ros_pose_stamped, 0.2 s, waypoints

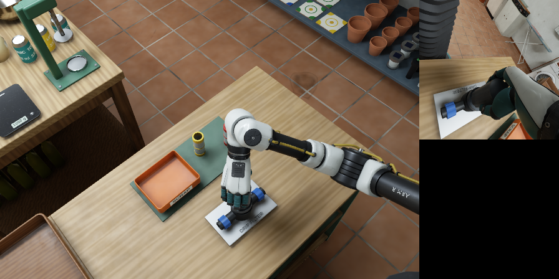R 446 -387 998, -1 0 -100, 9 100 0, 46, tips 14 17 124, 21 77 125, 4 78 126, -13 70 121, -27 72 110. Base. Camera 472 69 2012, 6 -53 -84, -100 -3 -5
pose: {position: {x: 0.4462, y: -0.3869, z: 0.9984}, orientation: {x: -0.044, y: -0.999, z: -0.001, w: 0.003}}
gripper: {position: 0.0461}
thumb: {thumb_x: 0.0142, thumb_y: 0.0167, thumb_z: 0.1243}
index: {index_x: 0.0212, index_y: 0.0773, index_z: 0.1254}
middle: {middle_x: 0.0041, middle_y: 0.0784, middle_z: 0.1259}
ring: {ring_x: -0.0128, ring_y: 0.0696, ring_z: 0.1213}
little: {little_x: -0.0273, little_y: 0.0723, little_z: 0.1096}
base: {forward: 0.0000, left: 0.0000, turn_left: 0.000}

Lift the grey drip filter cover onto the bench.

pose: {position: {x: 0.4458, y: -0.3872, z: 1.0358}, orientation: {x: -0.083, y: -0.997, z: -0.002, w: 0.001}}
gripper: {position: 0.0311}
thumb: {thumb_x: 0.0159, thumb_y: 0.0497, thumb_z: 0.1153}
index: {index_x: 0.0203, index_y: 0.0578, index_z: 0.1213}
middle: {middle_x: 0.0048, middle_y: 0.0638, middle_z: 0.1220}
ring: {ring_x: -0.0119, ring_y: 0.0659, ring_z: 0.1207}
little: {little_x: -0.0273, little_y: 0.0722, little_z: 0.1096}
base: {forward: -0.0001, left: 0.0000, turn_left: -0.001}
